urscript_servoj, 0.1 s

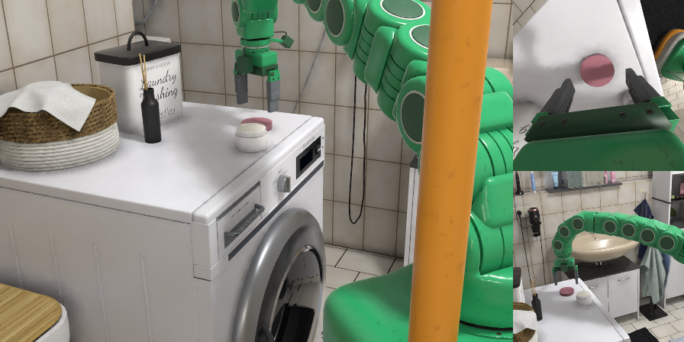R joints -3 23 1 5 -1 30 -113, 868 18 64, -1 0 -100, -91 -40 1, 94. Camera -546 517 501, 87 -30 -38, -34 -94 -3
servoj([-0.0584, 0.3942, 0.0237, 0.0931, -0.0205, 0.5309, -1.9733])
rq_move(0)

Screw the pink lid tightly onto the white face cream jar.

servoj([-0.0584, 0.4023, 0.0213, 0.1011, -0.0179, 0.5118, -1.9682])
